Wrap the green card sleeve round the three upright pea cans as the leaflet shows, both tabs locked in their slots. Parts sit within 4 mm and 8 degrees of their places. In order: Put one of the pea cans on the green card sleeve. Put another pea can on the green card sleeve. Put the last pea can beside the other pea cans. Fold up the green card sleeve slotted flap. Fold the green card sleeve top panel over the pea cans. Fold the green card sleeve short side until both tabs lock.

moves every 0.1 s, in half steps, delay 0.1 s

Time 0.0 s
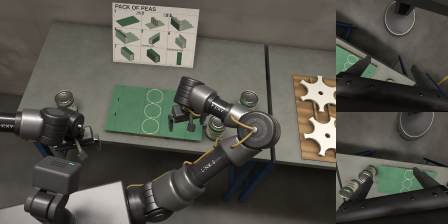C559 R528773399500600500403500475110e568691352 L436764366500600500403500475110e375677350

hold
B500500496
B500500485
B500500470
R503500497 B500500455
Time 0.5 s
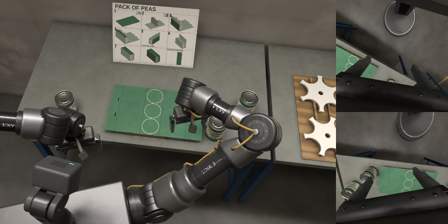C559 R531773396500600500402500478110e570691347 L438764367500600500402500479110e377677352

B500500442
L505500498 B500500433
R503500499 B500500426
B500500423
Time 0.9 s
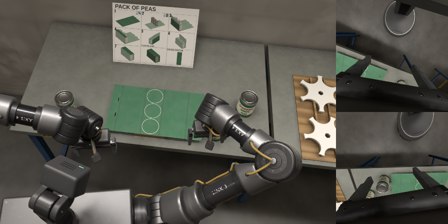C559 R550773377500600500400500496110e579691323 L453764366500600500400500497110e390677363

B500500422
R499498497 B500500426
B500500433
B500500441
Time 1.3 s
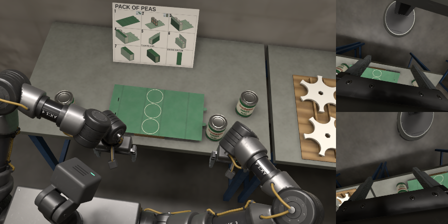C559 R567773352500600500402500518110e584691292 L470764361500600500402500518110e407677372

R497500501 B500500455
R497500503 B500500469
L497500503 B500500484
R496498505 B505500495
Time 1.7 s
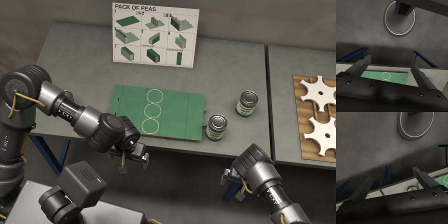C559 R572773340500600500404500527110e583691280 L477764358500600500404500527110e415677374

L497500503 B518500501
R500500506 B534500501
B548500501
B557500500
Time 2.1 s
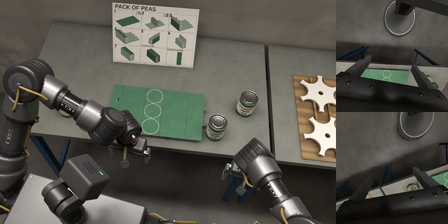C559 R575772350500600501404500527110e586691291 L479764369500600501404500527110e419677386

B560500500
B556500500
B549500500
B536500500
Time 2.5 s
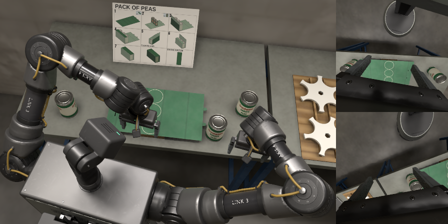C559 R582773374500600500404500527110e593691313 L486764393500600500404500527110e425677408

B520500500
hold
hold
hold
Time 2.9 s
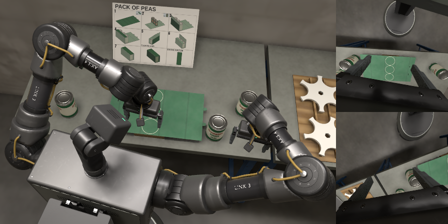C559 R583773378500600500404500527110e594691318 L488764397500600500404500527110e426677413

hold
hold
hold
hold
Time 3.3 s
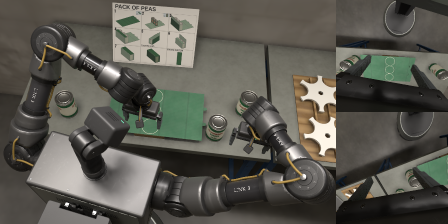C559 R583773378500600500404500527110e594691317 L488764397500600500404500527110e426677413

hold
L497498497
hold
hold
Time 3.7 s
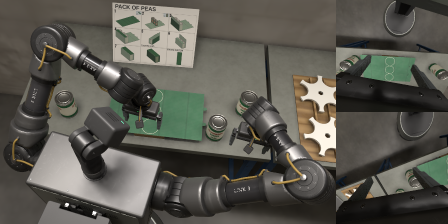C559 R583773378500600500404500527110e594691317 L487764396500600500404500527110e426677413

R501500503
R504500501504498501500 L500500500
R506498502506494502500
R511498504509490504500 L501500498
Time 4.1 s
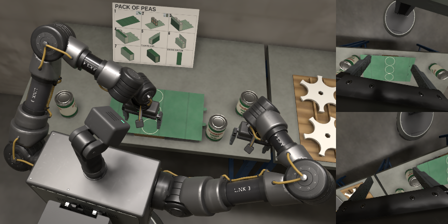C559 R584773379499600502403499525110e595692316 L487764397500600500404500527110e426677413

R514500508511488504500
R519502512515486506500e515526469
R522500515519482506500e514530465
R525500519524480505500e517540462
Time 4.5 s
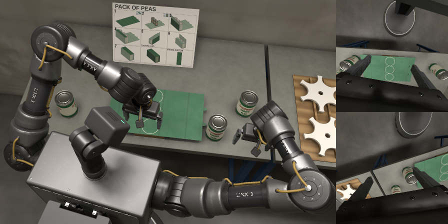C559 R588773381494599512401493515110e598697310 L488764397500600500404500527110e426677413

R527502519526476506500e522550461
R530504523526474504500
R532506528532470502500
R532508534534466501500
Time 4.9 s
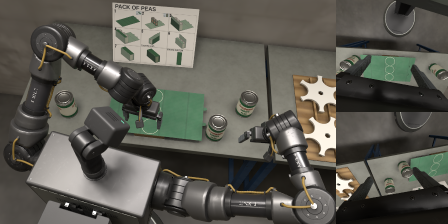C559 R593773386487595529401488494110e603709303 L487764396500600500404500527110e426677413

R532510539536464497500e526578474
R530512544537464493500
R527514552540462490500
R521518560543458489500e525600502
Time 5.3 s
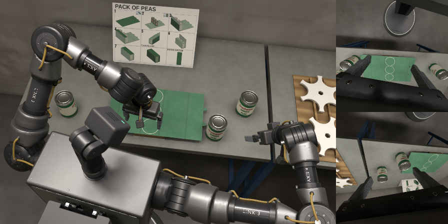C559 R600776394479585549406497466110e608726299 L487764396500600500404500527110e426677413

R516522569543456485500e524602520
R508528577542454482500e524602538
R493536581537456483500e518594552
R478542586532454480500e515584564
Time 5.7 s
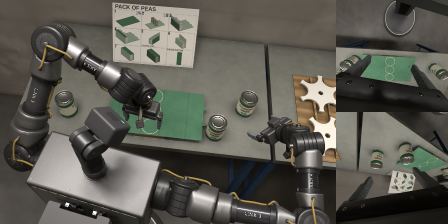C559 R601782409469571563422519440110e613747306 L488764396500600500404500527110e426677413

R462546588528454479500e509570575
R449538596529450475500e507554589
R437536598528448473500e502546598
R429526603529446466500e497532611
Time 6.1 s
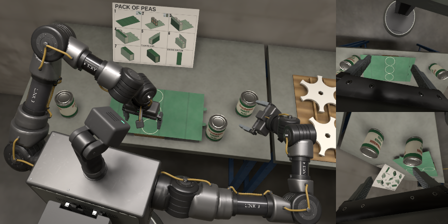C559 R592790428457564564452544424110e614760324 L488764396500600500404500527110e426677413

R422518604528444462500e490516617
R416508602530442458500e485494617
R415500599529442454500e479478617
R418494592528442451500e472462612
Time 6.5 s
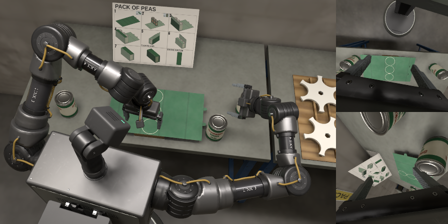C559 R575793449451565558500567425110e611760348 L488764397500600500404500527110e426677413

R424494577523444447500e469446608
R440502558515450448500e466436594
R460512536504458452500e464434578
R480518518498464456500e467430560
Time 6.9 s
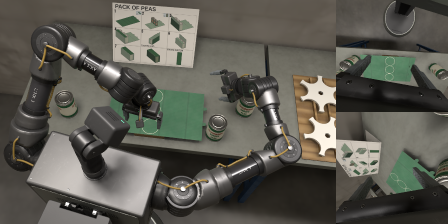C559 R562793462456576548548565442110e604748368 L487764397500600500404500527110e426677413

R499516508494470455500e467428549
R516510502494474455500e466428542
R530502501494476457500e464426537
R546494497493478458500e465426529
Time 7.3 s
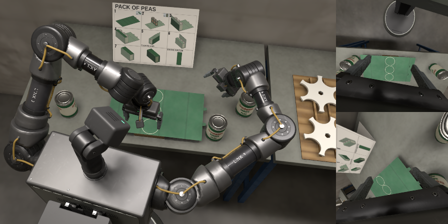C559 R565796463473589538577544453110e597733377 L488764397500600500404500527110e426677413

R563488489490478460500e469434518
R582484479490474461500e475440507
R592480470487474467500e481448499
R590478465489476474500e490460494
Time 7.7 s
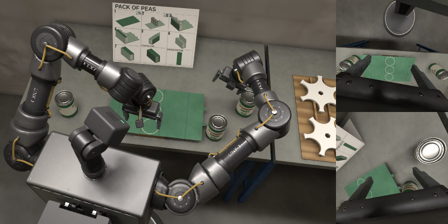C559 R580793460492596528592518466110e592721379 L487764397500600500404500527110e426677413

R579478465489478480500e492468493
R570478466489482485500e492472493
R559478470492484488500e494476493
R550478473493486491500e497480492
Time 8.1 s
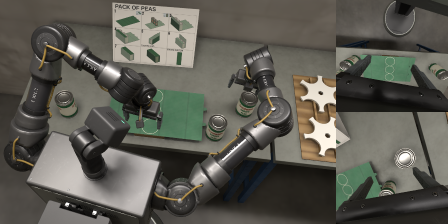C559 R594789453499598522597506477110e591716377 L488764397500600500404500527110e426677413

R541480478494490493500e496482494
R533484481494492493500
R526488484495494496500
R517490490497496497500
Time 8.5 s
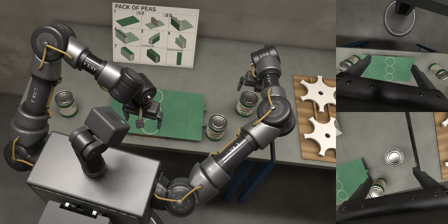C559 R603785449502598517599501485110e590712376 L488764397500600500404500527110e426677413

hold
hold
hold
R504516512 L478504513500484500500
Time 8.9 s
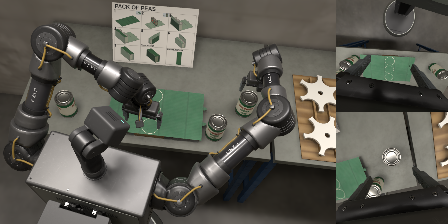C559 R604784448503599517599500485110e590711376 L488764397500600500404500527110e426677413

R507534525 L455510525497466501500
R508556533 L426518544496446500500
R507568535 L407522555494430500500
R506566528 L394524561494422498500
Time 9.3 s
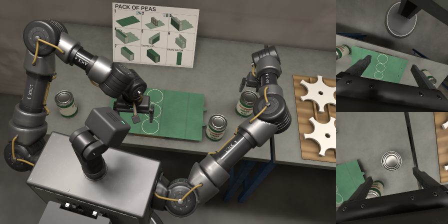C559 R605794454502599517599500485110e588718382 L475767404500600498400500493110e414681423

R503550519e501542520 L392524560494418498500e380528551
R501526507e505528509 L392524560496418499500e377530539
L392524560496418500500e374534529
L394526561494418498500e371540520
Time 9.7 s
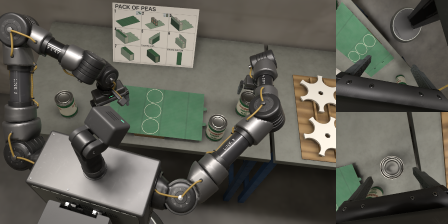C559 R606801456503599517599500485110e588724385 L455772415504600496416501445110e395685430

L393528563495416496500
L393532563497416497500
L396538562499418497500
L401546559500418496500
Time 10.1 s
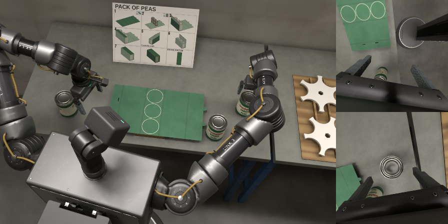C559 R606801456503599517599500485110e588724385 L433778428509599496462500408110e368695433

L403554558500418496500e396562486
L405560559500418496500e405560479
L403562560501416496500
L405560559503420497500
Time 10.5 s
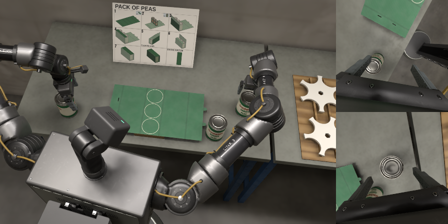C559 R606801456503599517599500485110e588724385 L411791441514599503526499404110e342711429

L410556557503424497500
L428548546503436497500
L445534534504454500500
L473516519504476500500
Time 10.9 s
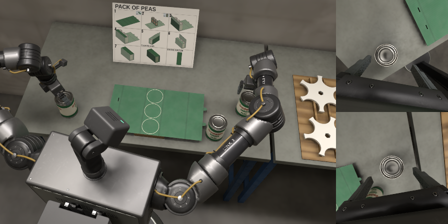C559 R606801456503599517599500485110e588724385 L395801451513599511566499425110e330723424

L493504508
hold
L500500500
R500504500 L499502502500500500500
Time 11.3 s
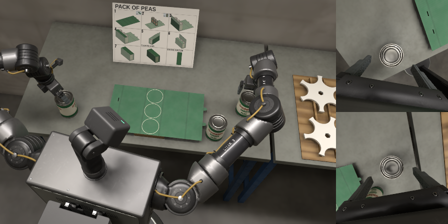C559 R606801456503599517599500485110e588724385 L394801451513598512569500428110e329724424

R499518502 L500516504
R500536504 L503534508
R503558510 L507558509e512518518
R504572512 L508570512
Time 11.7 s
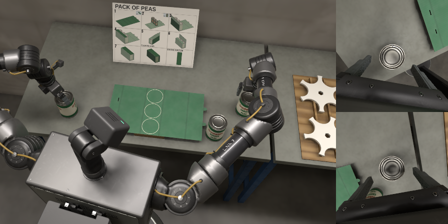C559 R606806457503599517599500485110e589726386 L395806453513598512569500428110e329725425

R502572512 L508570512
R500564511 L507562509
R499552508 L507552505
R501540507 L504540501
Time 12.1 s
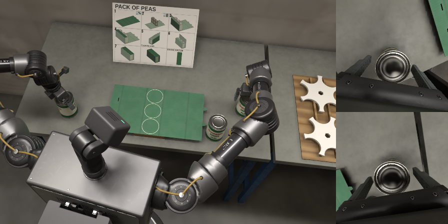C559 R606822459502599517599500485110e588737390 L396821455513598512569500428110e333732430

R500522504 L504524501
R502508501
hold
R501500498500500500460 L498498499500500500460
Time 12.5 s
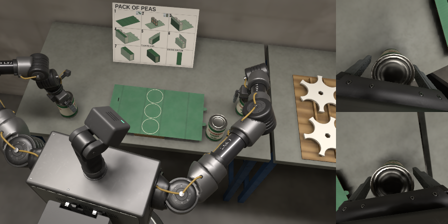C559 R606825460503599517599500485110e587739391 L397824455513598512569500428110e333734431

R498500499500500500460 L498498499500500500460
R500500500500500500460 L500500500500500500460
R500500500500500500460 L500500500500500500462
R500498500500500500470 L500500500
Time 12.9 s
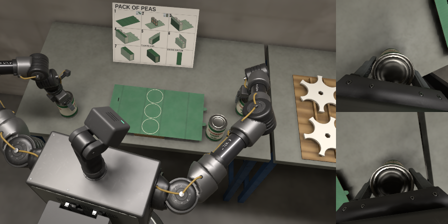C559 R606825460503599517599500485082e587739391 L397824455513598512569500428082e333734431

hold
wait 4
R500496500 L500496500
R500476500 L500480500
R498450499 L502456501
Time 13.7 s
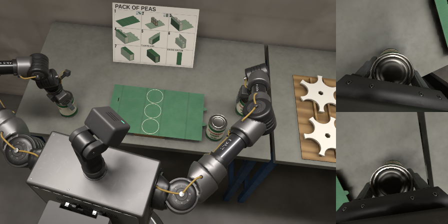C559 R606824460502599516599500485082e587738390 L397824455513599512569500428082e333734431

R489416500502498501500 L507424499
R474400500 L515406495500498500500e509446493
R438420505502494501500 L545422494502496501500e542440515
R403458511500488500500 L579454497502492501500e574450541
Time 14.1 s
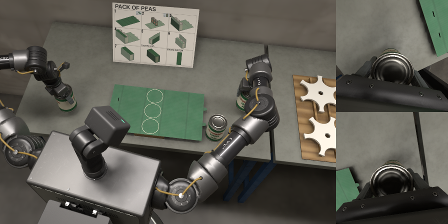C559 R601807461502598518599500487082e586728389 L401808455513598513570500429082e336724431

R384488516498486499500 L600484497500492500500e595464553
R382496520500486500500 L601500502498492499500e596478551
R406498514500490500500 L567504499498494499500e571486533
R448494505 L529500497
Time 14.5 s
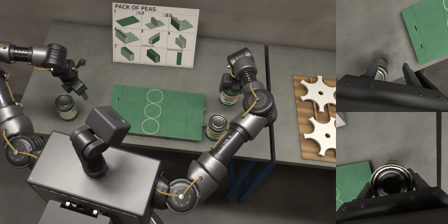C559 R580807464501598517600500496082e584725391 L418807455511599512574500432061e350719439

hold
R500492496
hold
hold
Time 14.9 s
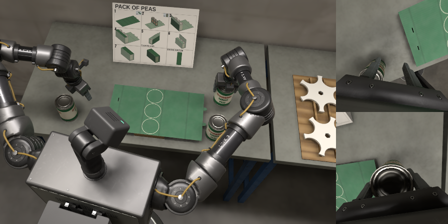C559 R577806464501599517600500497082e582725392 L420806455512598513574500433061e354718440

hold
hold
R476494501500498500500 L473496491497496501513
R451494504500494500500 L446494485496492505536
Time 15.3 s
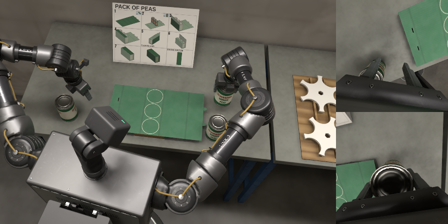C559 R576807464501599517600500497082e582725392 L419806454511599512575500434061e353718440

R421494509500492500500 L415490477493486506500
R403492511500490500500 L399486472491484507535
R392494513500488500500 L407484474491486507500
R392494513500488500500 L431484479493488506500
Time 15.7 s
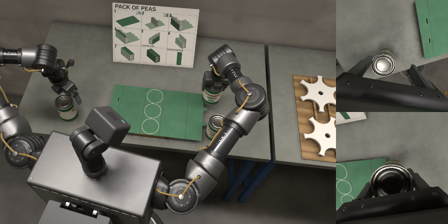C559 R558806466500599517600500504082e576725397 L401804450506600508581500441110e339719431

R392496513500488500500 L462490487
R393496513500488500500
R392496513500486500500
R392496513502488501500
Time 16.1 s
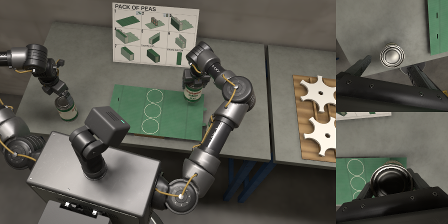C559 R536806469498599517599500513082e564724405 L396802448504600506583500444110e336720429

R392496513502488501500
R392494513500488500500e427496531
R392494513500488500500e419492530
R393496513500488500500
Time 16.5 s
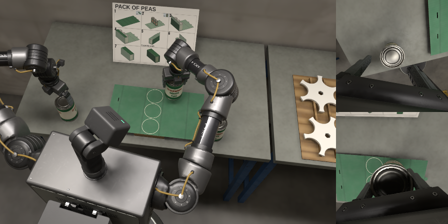C559 R513806472497599517598500521082e550724411 L396802448504600506583500444110e336720429

R405504511500488500500
R419516508502490501500
R453532505
R485538500
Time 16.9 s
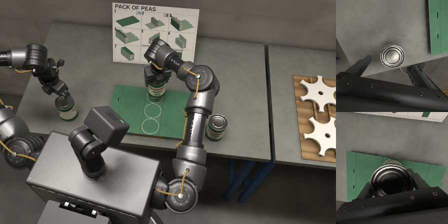C559 R497810474496598517596500528082e537727415 L396802448504600506583500444110e336720429

R501526498
hold
R501496498
hold
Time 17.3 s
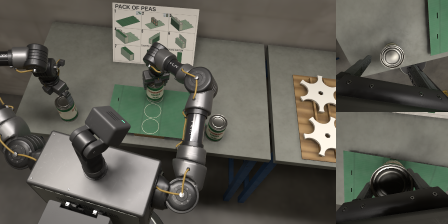C559 R497815474495598517596500527082e537730416 L396802448504600506583500444110e336720429

hold
hold
R503502499 L503516499e505500504
R502508501 L502534501
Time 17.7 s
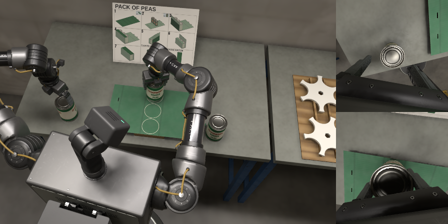C559 R497815474495598517596500527082e537730416 L396803448504600506583500444110e336720429

R502514501 L502556501
R500518500498500499520 L501568503
L501570503
R499504497500500500500 L501562503500500500500
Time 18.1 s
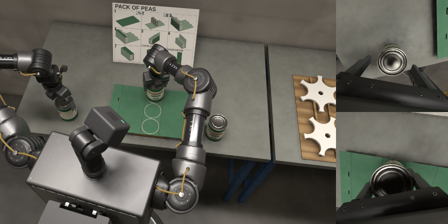C559 R497818474496599516596500527099e537732417 L396816449504600506583500444110e338727433

L504550501
L504540501500500500460
L502524501500500500460
L500508500500500500460
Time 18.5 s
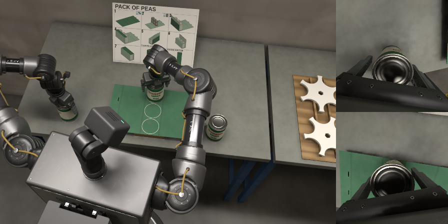C559 R497818474496598517596500527102e537732416 L397824449504600506583500444097e339731435

L500500500500500500471
R501498498 L500498500
hold
R500496500500500500503
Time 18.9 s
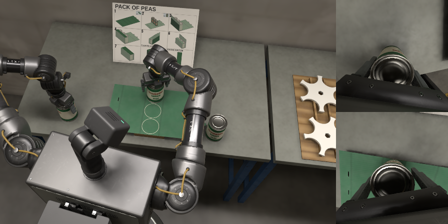C559 R497818474496598517596500527102e537732416 L397825449504600505583500444082e340732436

R501476498
R501450496500500500508
R511422489
R523412479500502500500 L500494500
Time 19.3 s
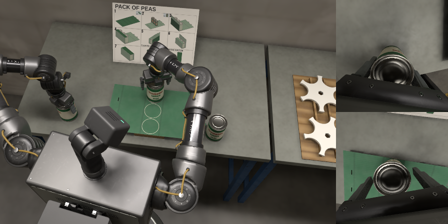C559 R498809473496598517596500527110e538726415 L397825449504600505583500444082e340732436

R556436456500508500500 L500474500
R585472437500512500500 L503448499e496464488
R603496425500512500500e614486451 L514418497e503444486
R609500423499512502500e607478442 L534400496502498501500e518436492
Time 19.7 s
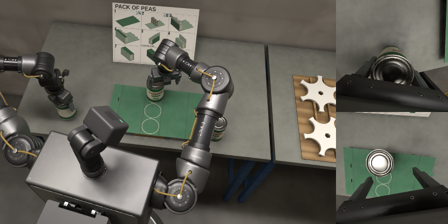C559 R512801463497598518598499521110e556720407 L397817449504600505583500444082e339726434

R607504420497512501500e600474434 L568422497e555442518
R604504423498512499500e594484432 L600462499500498500500e593456542
R605504426498512499500e594496426 L618488500500496500500e618468554
R604504428497512501500e591504422 L625494500e621478547
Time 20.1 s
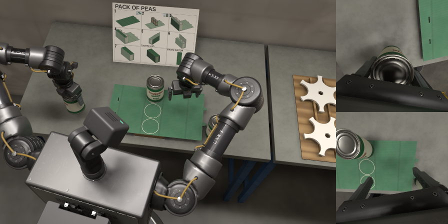C559 R534801447498598518599499512110e576716393 L415807449504600506584500446082e355717440

R606504424500514500500e587506417 L624496496500496500500e624484539
R605500421500514500500 L624494496e625488531
R600500424500512500500 L621494495501496498500e623492521
R593502430498512499500 L622494497501496498500e620494513
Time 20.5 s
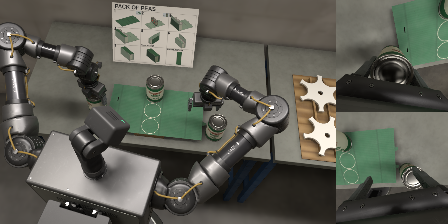C559 R555802432499598518600500503110e594718375 L440807449503600506585500448082e381714447

R576502444498510499500 L622496497501496498500e620500507
R555502460 L621496499e619500498
R530500478500502500500 L621496499500496500500e618500491
R508500490500502500500 L621494499e618504485
